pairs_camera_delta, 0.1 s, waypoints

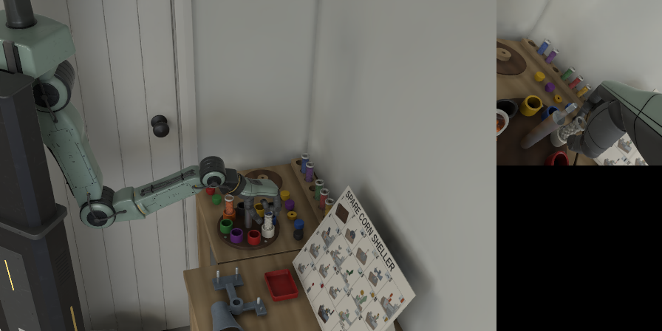R 59 149 2046, 23 81 54, 90 -39 19, 22, tips 19 27 148, 20 84 150, 8 53 82, -13 50 73. Base. Camera 1415, 1 -81 -59

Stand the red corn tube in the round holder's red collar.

position x=+0 y=-24 z=-18 grip=-1 thumb thumb_x=+0 thumb_y=+1 thumb_z=+0 index index_x=+0 index_y=+0 index_z=+0 middle middle_x=+0 middle_y=+0 middle_z=+3 ring ring_x=+0 ring_y=-1 ring_z=+6 | base forward=+0 left=+0 turn_left=+0.0
